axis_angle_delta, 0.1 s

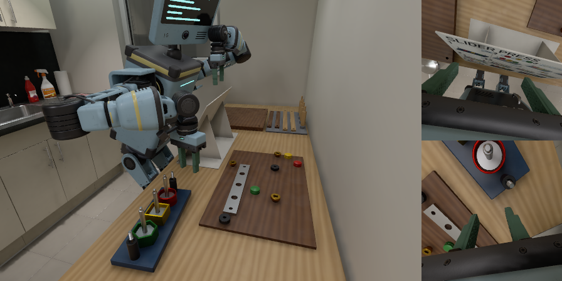R 320 -422 113, 0 0 -100, -93 36 0, 45. L 289 76 312, 0 0 -100, 0 -100 0, 110. Base. Camera 583 -1018 478, -28 88 -39, 96 29 -3

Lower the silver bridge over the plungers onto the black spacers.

right position: 4.5 2.1 -0.8; rotation: -0.01 -0.03 1.00 6.3; gripper: 5.6
left position: 0.0 0.0 0.0
base: 0.0 0.0 0.0
